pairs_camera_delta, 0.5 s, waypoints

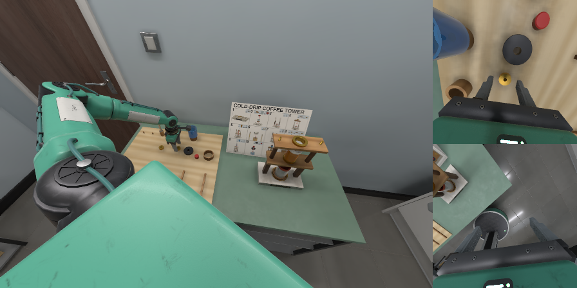R 513 161 291, 0 66 75, 78 47 -41, 110. L -237 11 904, 1 66 75, -14 75 -65, 52. Base. Head 38 49. Camera 1474, 0 -66 -76

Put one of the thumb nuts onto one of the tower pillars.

R: position x=+0 y=+0 z=+0 | L: position x=+0 y=+11 z=+13 | base forward=+0 left=+0 turn_left=+0.0
